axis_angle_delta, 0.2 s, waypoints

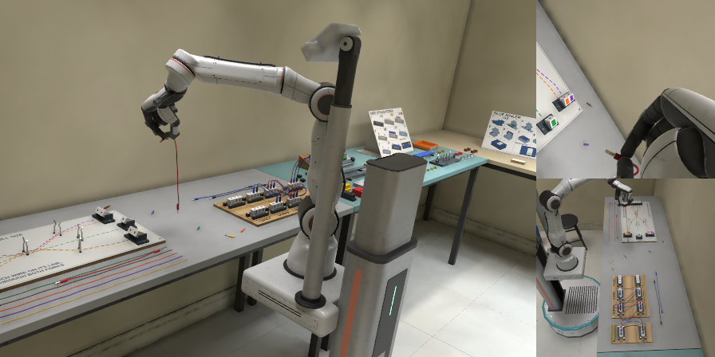R 523 233 359, 5 -40 -92, 99 13 -1, 0, tips 25 55 154, 26 76 157, 9 64 89, -15 61 79, -32 59 72. Base. Camera -766 1263 785, 61 -73 -31, -74 -66 12

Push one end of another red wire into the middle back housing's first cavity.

position: 5.3 -8.7 0.0; rotation: -0.97 -0.17 0.15 8.2; thumb: 0.2 1.1 -0.6; index: 0.2 -1.1 -0.7; middle: 0.0 0.0 0.0; ring: 0.1 -0.1 0.1; little: 0.1 0.0 0.1
base: 0.0 0.0 0.0
